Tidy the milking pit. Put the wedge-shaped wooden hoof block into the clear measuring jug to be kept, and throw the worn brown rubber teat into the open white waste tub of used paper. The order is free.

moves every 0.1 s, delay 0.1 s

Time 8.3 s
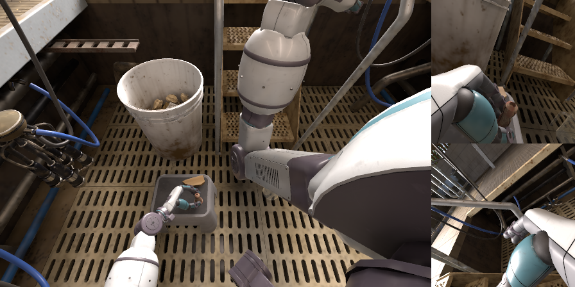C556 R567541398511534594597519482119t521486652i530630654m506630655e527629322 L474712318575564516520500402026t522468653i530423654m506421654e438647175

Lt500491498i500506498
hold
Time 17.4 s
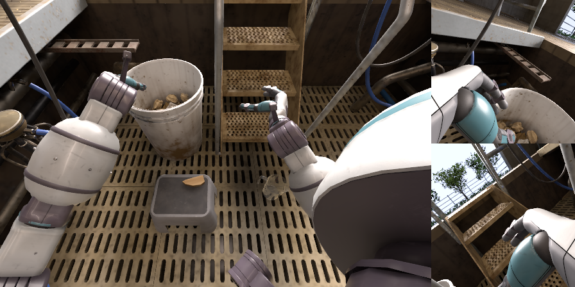C556 R536621382441540570574494567106t521495653i530621655m506621654e611635236 L423605387524564573595500469041t521472653i530411654m506412655e401608235

R486528478499481495500e565450520
R484527479499481495500e556451527
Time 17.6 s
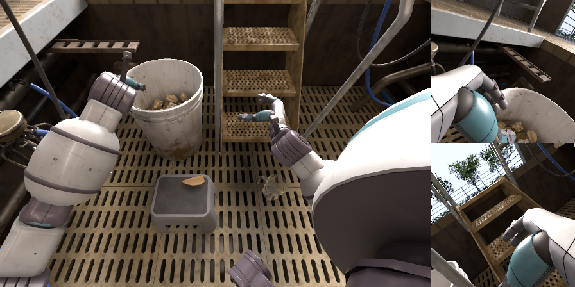C556 R533627377434542562565491576106t521495653i530621655m506621654e626625237 L423605387524564573595500469041t521472653i530411654m506412655e401608235

R483527481500481495500e547454534
R483528482500481495500e539457539
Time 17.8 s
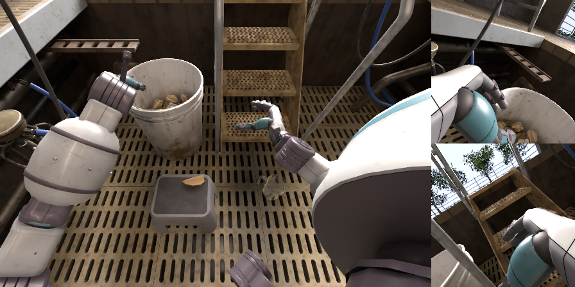C556 R530633372428545552554489584106t521495653i530621655m506621654e638615242 L423605387524564573595500469041t521472653i530411654m506412655e401608235

R483529483500481495500e530463541
R482530484500481494500e519474536
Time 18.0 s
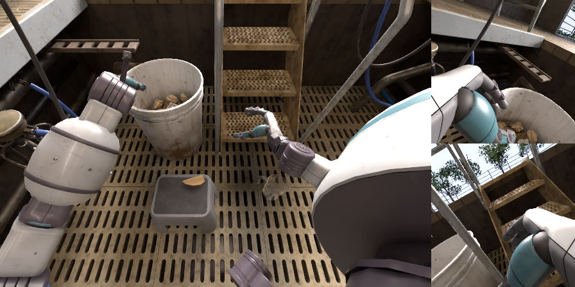C556 R526639368423548542542487590106t521495653i530621655m506621654e645607250 L423605387524564573595500469041t521472653i530411654m506412655e401608235

R481532484500482494500e510485530
R480533485500482495500e504492528
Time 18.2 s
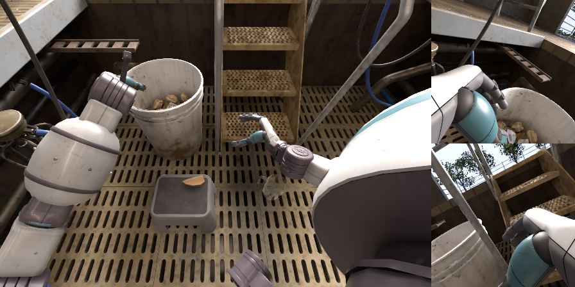C556 R522646364420551532528486595106t521495653i530621655m506621654e650601257 L423605387524564573595500469041t521472653i530411654m506412655e401608235

R479535486500482495500e500496529
R478538486500482495500e497500531
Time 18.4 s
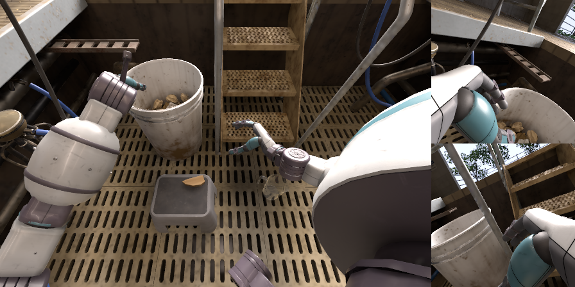C556 R517655359418555519512485598106t521495653i530621655m506621654e650600265 L423605387524564573595500469041t521472653i530411654m506412655e401608235

R476539486500482495500e493504533
R476542486500482494500e490507534
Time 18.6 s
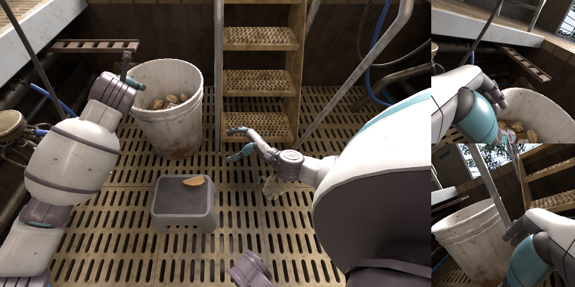C556 R513661356418557511502484599106t521495653i530621655m506621654e649600268 L423605387524564573595500469041t521472653i530411654m506412655e401608235

R475543487500483495500
R475544488500485495500
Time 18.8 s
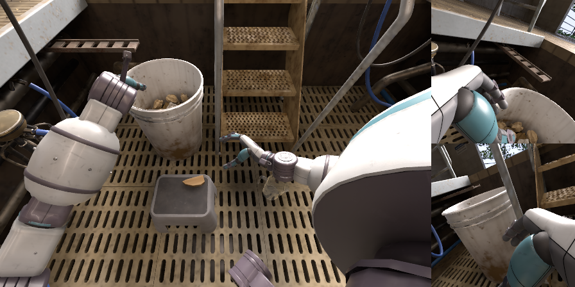C556 R508670352420560500489485598106t521495653i530621655m506621654e647602274 L423605387524564573595500469041t521472653i530411654m506412655e401608235

R475544489500487496500
R474544490501489496500
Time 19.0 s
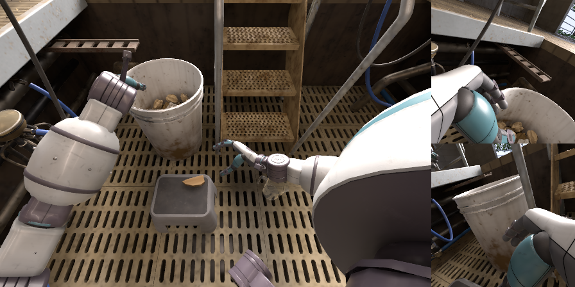C556 R503680349422562491477485596106t521495653i530621655m506621654e643605280 L423605387524564573595500469041t521472653i530411654m506412655e401608235

R474542491501493497500
R476538492
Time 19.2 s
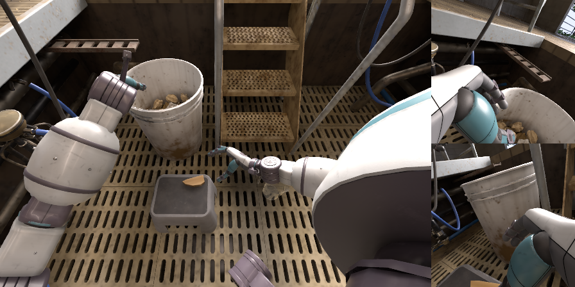C556 R498689346425564485469486594106t521495653i530621655m506621654e638610283 L423605387524564573595500469041t521472653i530411654m506412655e401608235

R480530494
R485521496
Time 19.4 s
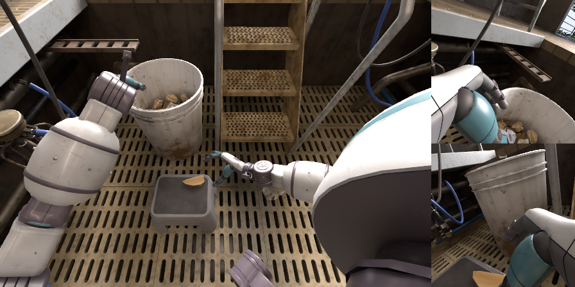C556 R493698344426565483467486593106t521495653i530621655m506621654e632617282 L423605387524564573595500469041t521472653i530411654m506412655e401608235

R492511499500500500500
R497505499
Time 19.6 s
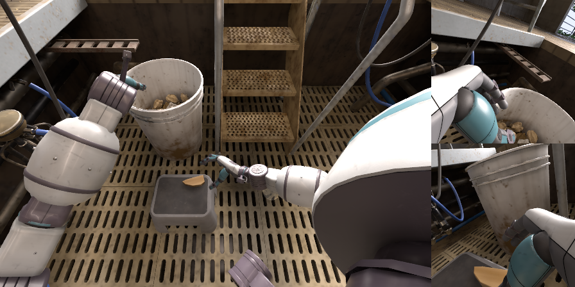C556 R489703343426565483467486593106t521495653i530621655m506621654e627622280 L423605387524564573595500469041t521472653i530411654m506412655e401608235

hold
hold
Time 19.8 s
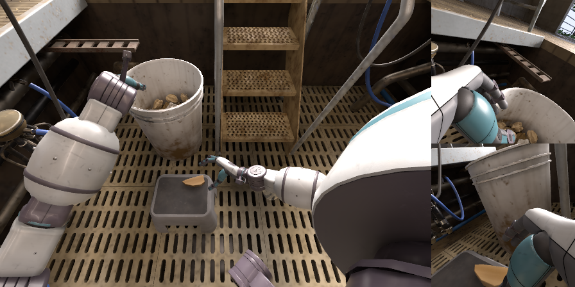C556 R488704343426565483467486593106t521495653i530621655m506621654e627622280 L423605387524564573595500469041t521472653i530411654m506412655e401608235

R493507501t500501500m500499500
R486515501t500505500i500497500m500496500
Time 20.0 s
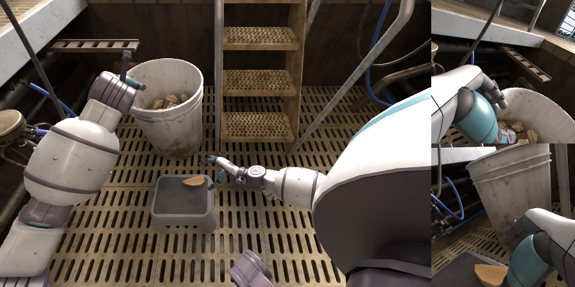C556 R488704343426565483467486593106t521495653i530621655m506621654e627622280 L423605387524564573595500469041t521472653i530411654m506412655e401608235

R482521501t500508500i500493500m500492500
R482522501500501500500t500510500i500491500m500490500 L500500500
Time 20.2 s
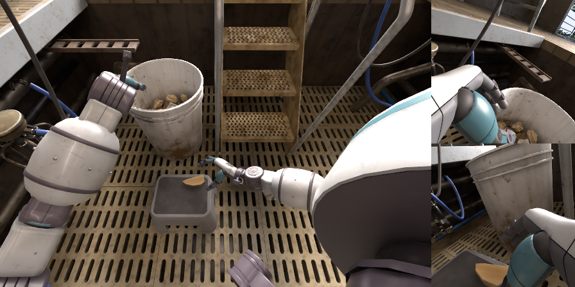C556 R485707343426565483467486593104t522496653i530620655m506620654e623625280 L423605387524564573595500469041t521472653i530411654m506412655e401608235

R485521500t500511500i500490500m500489500
R489517499t500511500i500490500m500489500
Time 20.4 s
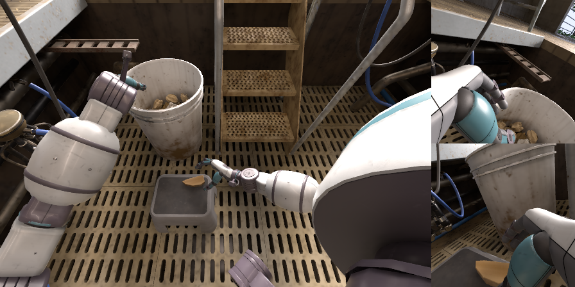C556 R481712343425565483467486593091t522502653i530614655m506614654e618630278 L423605387524564573595500469041t521472653i530411654m506412655e401608235

R492514500t500505500i500491500m500495500
R494511499t500504500i500497500m500495500
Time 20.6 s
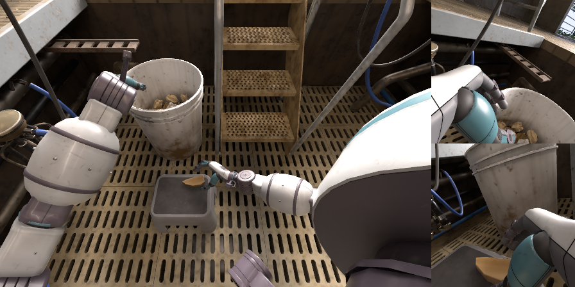C556 R479716343425565484467486593078t522509653i530608655m506607654e614633276 L423605387524564573595500469041t521472653i530411654m506412655e401608235

R497507499t500499500i500501500m500499500
Rt500506500i500498500m500497500
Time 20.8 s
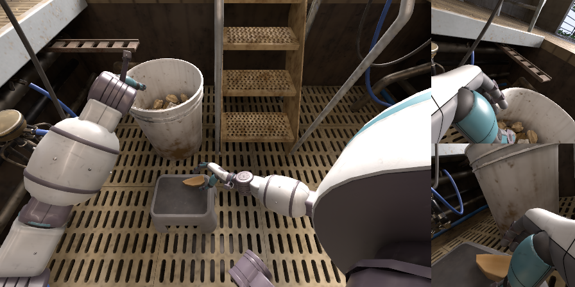C556 R477718343425565483467486593073t522511653i530604655m506605654e611635274 L423605387524564573595500469041t521472653i530411654m506412655e401608235

Rt500501500i500499500m500499500
Rt500504500m500498500
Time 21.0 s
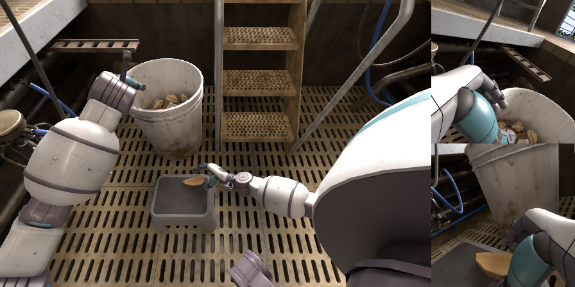C556 R477719343425565484467486593072t522512653i530605655m506603654e611635274 L423605387524564573595500469041t521472653i530411654m506412655e401608235

Rt499500500
Rt500504500i500496500m500495500
Rt500504500m500495500
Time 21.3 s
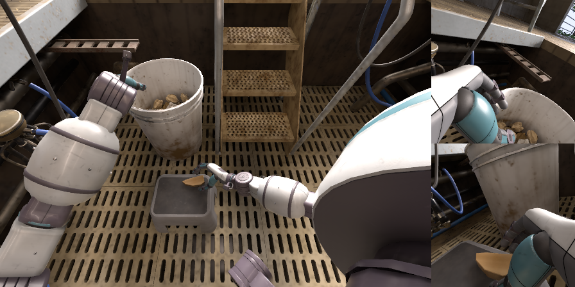C556 R477719343426565484467486593068t522515653i530603655m506602655e611635274 L423605387524564573595500469041t521472653i530411654m506412655e401608235

Rt500504500i500496500m500495500
Rt500504500i500495500m500495500
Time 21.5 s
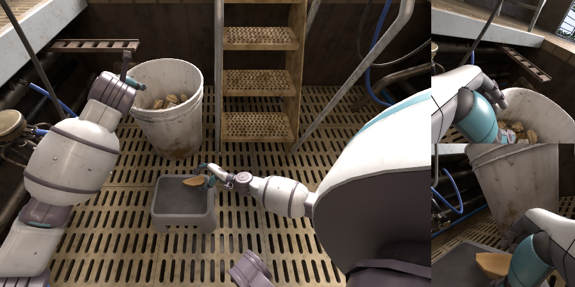C556 R477719343426565484467486593063t522517653i530601655m506599655e611635274 L423605387524564573595500469041t521472653i530411654m506412655e401608235

Rt500504500i500495500m500495500
Ri500495500m500495500
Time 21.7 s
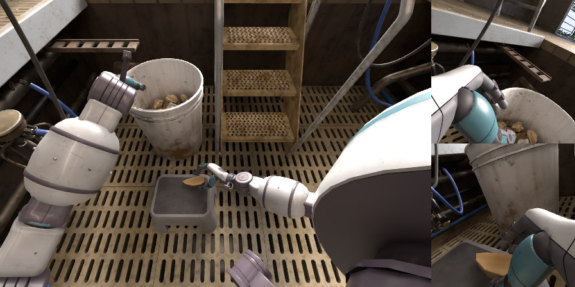C556 R477719343426565484467486593058t522519653i530599655m506596655e611635274 L423605387524564573595500469041t521472653i530411654m506412655e401608235

Rt500504500i500494500m500495500
Rt500504500i500494500m500495500
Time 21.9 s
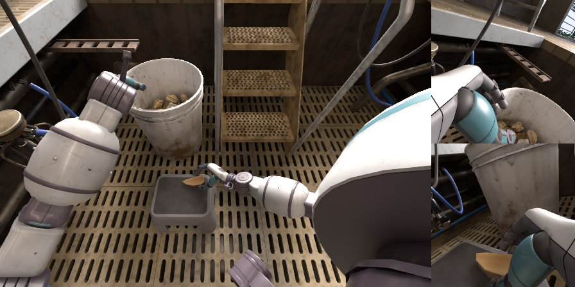C556 R477719343426565484467486593052t522521653i530595655m506592655e611635274 L423605387524564573595500469041t521472653i530411654m506412655e401608235

Ri500494500m500495500
Rt500504500i500493500m500495500
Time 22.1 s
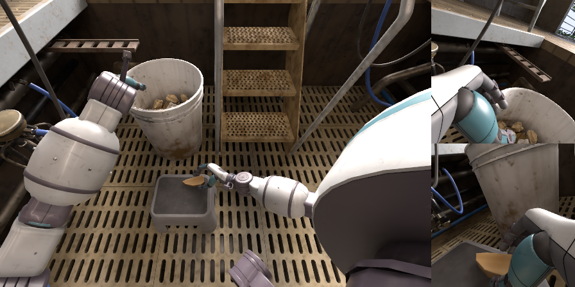C556 R477719343426565484467486593047t522523653i530591655m506590655e611635274 L423605387524564573595500469041t521472653i530411654m506412655e401608235

Rt499499500i500493500m499500500
Ri500493500m500501500
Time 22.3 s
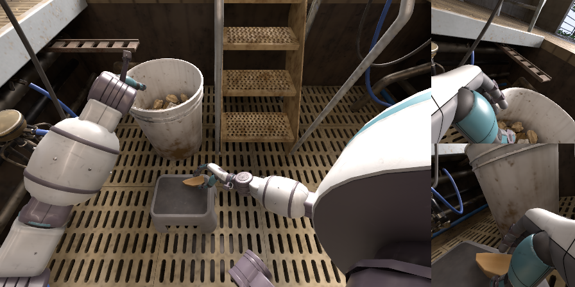C556 R477719343426565484467486593044t522524653i530588655m506588655e611635274 L423605387524564573595500469041t521472653i530411654m506412655e401608235

Ri500493500
Ri500493500
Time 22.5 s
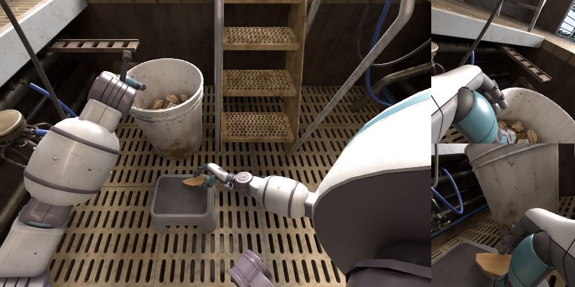C556 R477719343426565484467486593043t521523654i530584655m506589655e611635274 L423605387524564573595500469041t521472653i530411654m506412655e401608235

Ri500493500
Rt500502499i500497499m500499499
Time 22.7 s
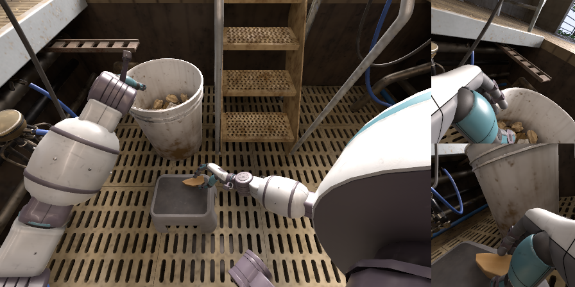C556 R477719343425565484467486593042t521522653i530580655m506589655e611635274 L423605387524564573595500469041t521472653i530411654m506412655e401608235

Rt501513498i500492497m500496498
Rt502523496i500486495m500493498
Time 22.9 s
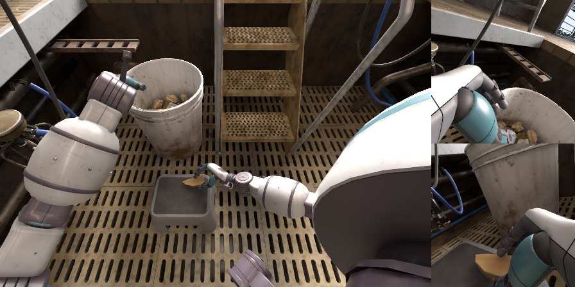C556 R477719343425565484467486593042t521522653i530579656m506589655e611635274 L423605387524564573595500469041t521472653i530411654m506412655e401608235

Rt502525495i499483494m500492498
Rt502520497i499485495m500494499
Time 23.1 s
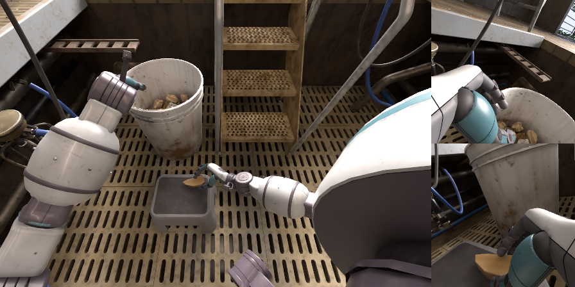C556 R477719343425565484467486593039t521524653i530579655m506587654e611635274 L423605387524564573595500469041t521472653i530411654m506412655e401608235

hold
Rt502520496i500484494
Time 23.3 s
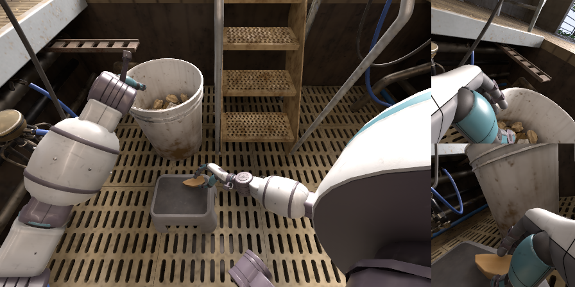C556 R477719343425565484467486593038t521525653i530580655m506587654e611635274 L423605387524564573595500469041t521472653i530411654m506412655e401608235

Rt502523495i500482494m500493498
Rt502522495i499483494
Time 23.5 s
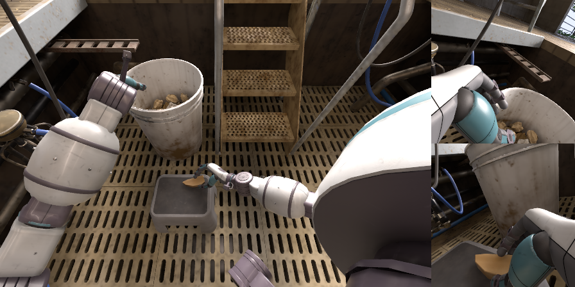C556 R477719343425565484467486593038t521525653i531579655m506587654e611635274 L423605387524564573595500469041t521472653i530411654m506412655e401608235

R500499500
R501490500t502519496i499485495m500494498
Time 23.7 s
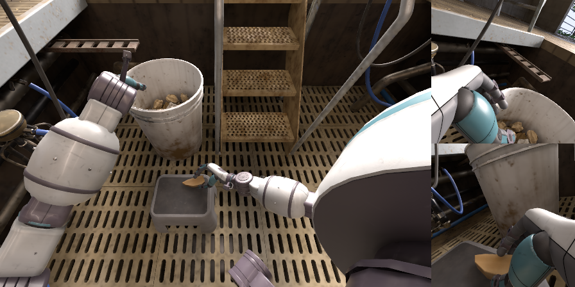C556 R477719343425565484467486593038t521525653i530580655m506587654e611635274 L423605387524564573595500469041t521472653i530411654m506412655e401608235

R503480500
R510468500501500498500t502520496i500484495e529472529
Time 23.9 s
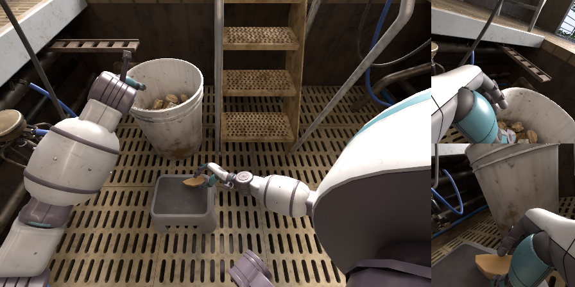C556 R478716343425565484468486594038t521525653i530580655m505587654e612634275 L423605387524564573595500469041t521472653i530411654m506412655e401608235

R519462500501500496500t502523495i499482494m501493498e538461537
R530462500501499494500t503526494i499480493m501492497
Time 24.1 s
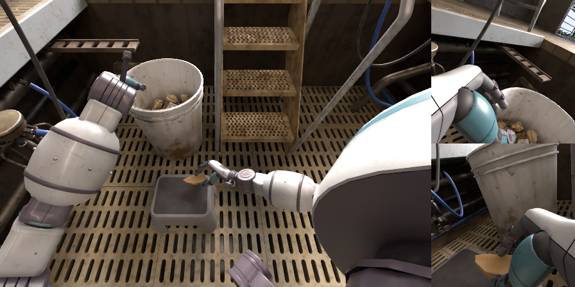C556 R480709343427567485468486593038t521525653i530580655m506587654e618629281 L423605387524564573595500469041t521472653i530411654m506412655e401609235

R538467500502499492500t503527494
R544474501503499489500
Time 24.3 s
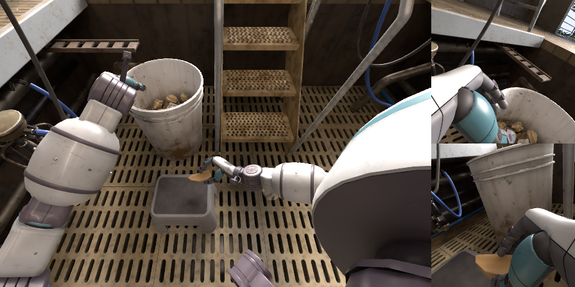C556 R488701343431570485466486593038t521525653i530580655m506587654e627619290 L423605387524564573595500469041t521472653i530411654m506412655e401608235

R547481500503499487500
R549487501504499486500e525442534
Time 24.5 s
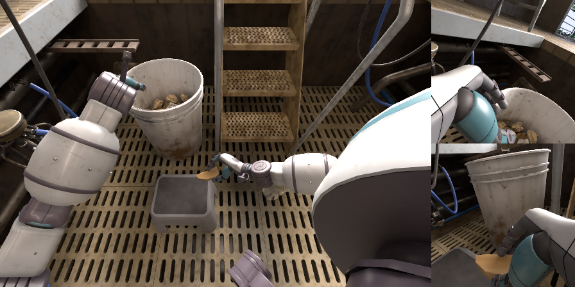C556 R498696344437577487465487593038t521525653i530580655m506587654e635606299 L423605387524564573595500469041t521472653i530411654m506412655e401608235

R550491501504499485500e520444530
R550495501504499484500
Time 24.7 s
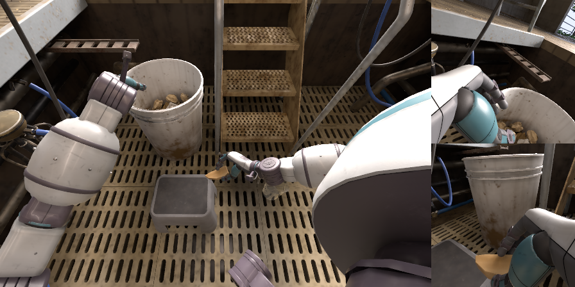C556 R509694344446583489463488592038t521525653i530580655m506587654e641593306 L423605387524564573595500469041t521472653i530411654m506412655e401608235

R550497501504499483500
R551500501505499482500
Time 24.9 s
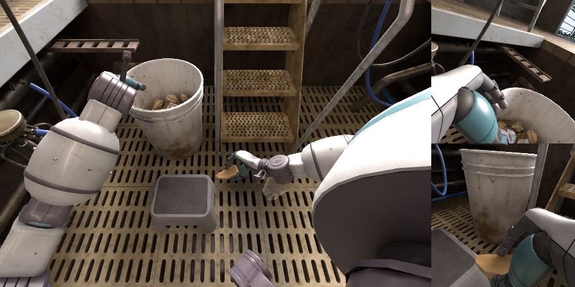C556 R520693344456589492462490592038t521525653i530580655m506587654e644582312 L423605387524564573595500469041t521472653i530411654m506412655e401608235

R551502501505499482500
R551505501505499482500
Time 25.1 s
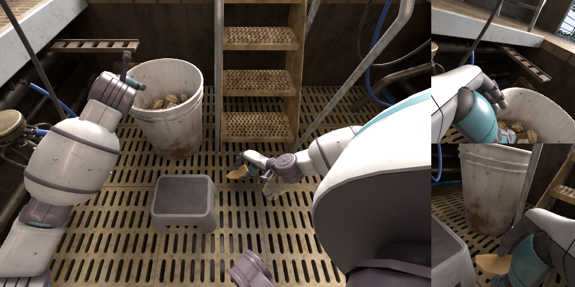C556 R531693344468594495460491591038t521525653i530580655m506587654e645570319 L423605387524564573595500469041t521472653i530411654m506412655e401608235

R551507502505499482500
R550508502505500483500e495476515
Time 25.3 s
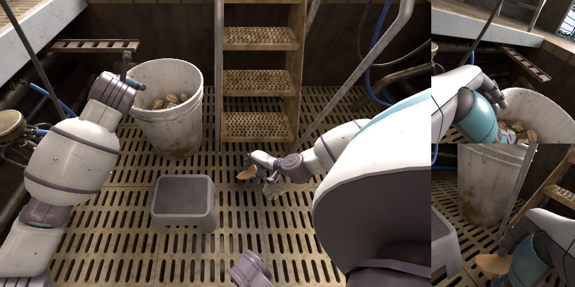C556 R543694345480598498458493591038t521525653i530580655m506587654e644562325 L423605387524564573595500469041t521472653i530411654m506412655e401608235

R550510502504500484500
R550513501504500484500
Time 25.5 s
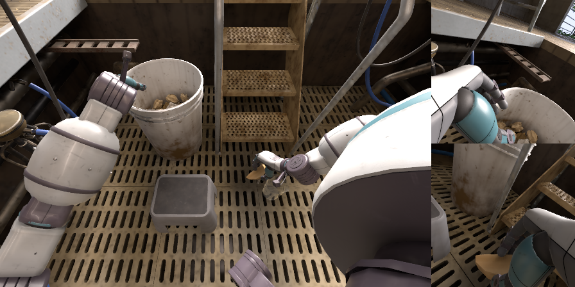C556 R554696345492600502458495590038t521525653i530580655m506587654e643556329 L423605387524564573595500469041t521472653i530411654m506412655e401608235

R549515502504499485500
R548519501504499487500
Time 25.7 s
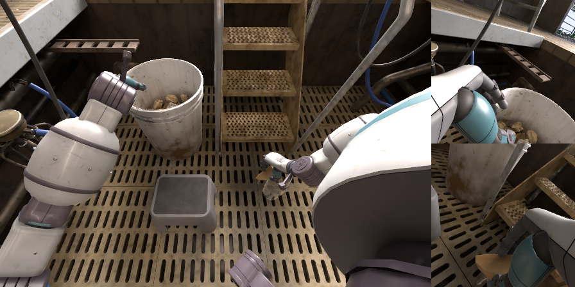C556 R565699345503600504457497590038t521525653i530580655m506587654e642553331 L423605387524564573595500469041t521472653i530411654m506412655e401608235

R546523502503500488500
R540527501502500491500
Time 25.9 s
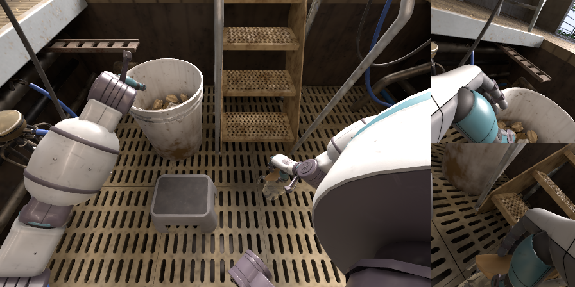C556 R575703346511599507456499590038t521525653i530580655m506587654e642552330 L423605387524564573595500469041t521472653i530411654m506412655e401608235

R532529501502500495500
R519526500501500497500
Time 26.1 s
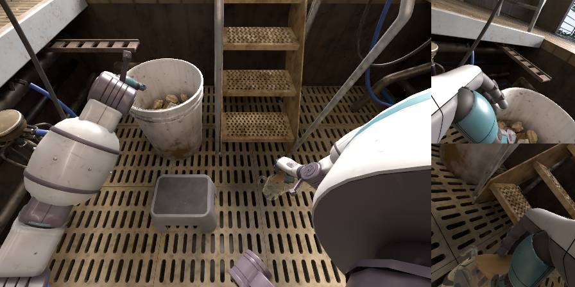C556 R584709346517598508456500590038t521525653i530580655m506587654e644555327 L423605387524564573595500469041t521472653i530411654m506412655e401608235

R509520500
R503511500
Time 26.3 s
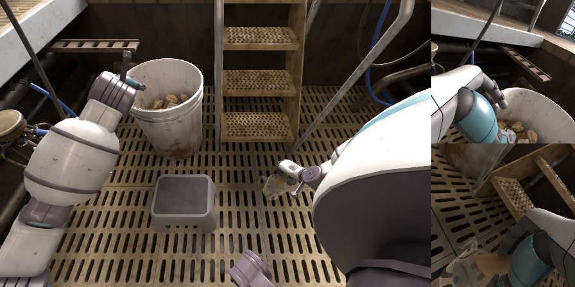C556 R587714346519598509456500590038t521525653i530580655m506587654e646560323 L423605387524564573595500469041t521472653i530411654m506412655e401608235

R500503500
Rt503524495i500481494
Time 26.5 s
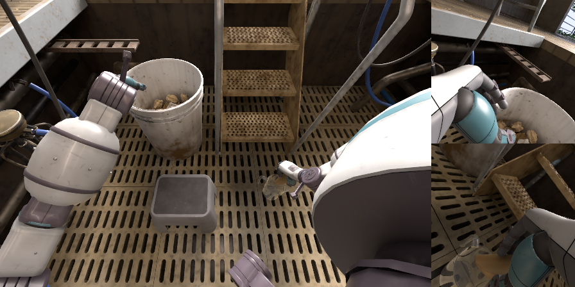C556 R588716346519598509456501590038t521525653i530580655m506587654e647563320 L423605387524564573595500469041t521472653i530411654m506412655e401608235

Rt502519496i500485495m500494498
R500502500
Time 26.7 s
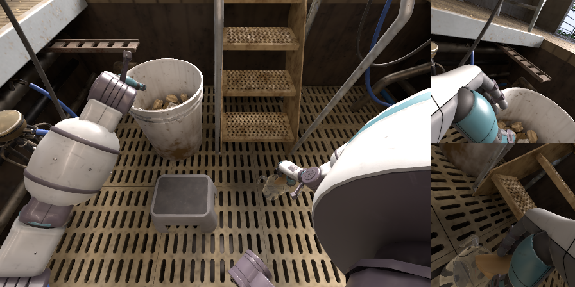C556 R588716346519598509456500590038t521525653i530579655m506587654e647563320 L423605387524564573595500469041t521472653i530411654m506412655e401608235

R500509501
R499516502
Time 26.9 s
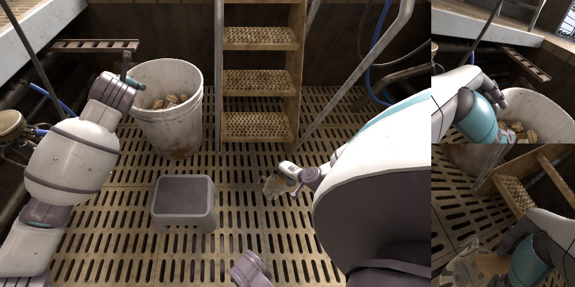C556 R588717346519598509456501590038t521525653i531579655m506587654e647563320 L423605387524564573595500469041t521472653i530411654m506412655e401608235

R498523503
R499527504t502522496i499483495m500493498
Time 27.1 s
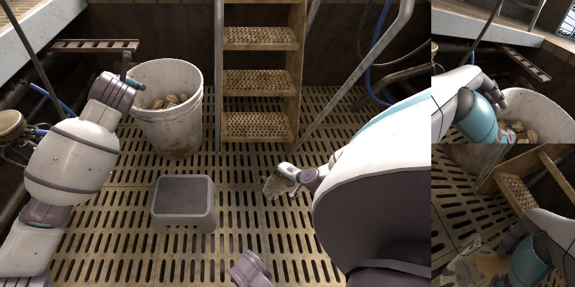C556 R587721347519598509456501590038t521525653i531579655m506587654e647567318 L423605387524564573595500469041t521472653i530411654m506412655e401608235

R499529504t503524495i499482494m500492498
R498528503t503527494i499480493m500491497
